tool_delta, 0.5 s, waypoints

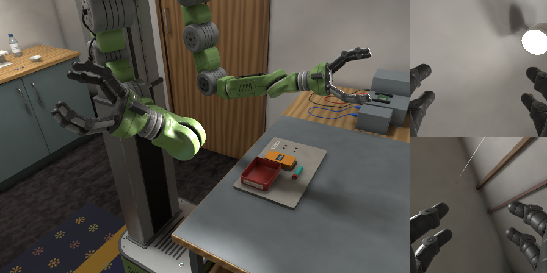R -262 225 548, -77 -60 -22, -16 51 -84, 69, tips 18 -43 147, 18 42 147, -18 42 147, -18 -42 147. L 421 355 850, 87 -23 -44, 10 -79 61, 111, tips 18 64 147, 18 -64 147, -18 -64 146, -18 64 147. Base. Camera 750, -3 53 85, 100 6 0

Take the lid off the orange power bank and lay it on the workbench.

R440438468542473482501t500501500i500500500m500500500r500500500 L452469482510463563501t500500500i500500500m500500501r500500500 B500500500
